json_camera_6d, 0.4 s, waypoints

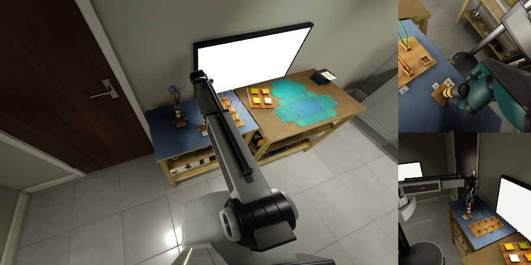R 43 -122 938, -10 41 91, 51 80 -31, 16, tips 14 19 122, 15 70 123, 7 32 70, -8 29 64, -17 31 56. Base. Camera 892, 0 -55 -84
{"arm": {"position": [0.043, -0.122, 0.938], "rotation": [0.854, -0.433, 0.287, 0.510, 0.804, -0.306], "gripper": 0.016, "thumb": [0.014, 0.019, 0.122], "index": [0.015, 0.070, 0.123], "middle": [0.007, 0.032, 0.070], "ring": [-0.008, 0.029, 0.064], "little": [-0.017, 0.031, 0.056]}, "base": [0.000, 0.000, 0.000]}

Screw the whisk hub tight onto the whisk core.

{"arm": {"position": [0.043, -0.123, 0.938], "rotation": [0.262, -0.804, 0.533, 0.947, 0.321, 0.019], "gripper": 0.021, "thumb": [0.014, 0.016, 0.122], "index": [0.016, 0.073, 0.123], "middle": [0.007, 0.032, 0.070], "ring": [-0.008, 0.029, 0.063], "little": [-0.017, 0.031, 0.056]}, "base": [0.000, 0.000, 0.000]}
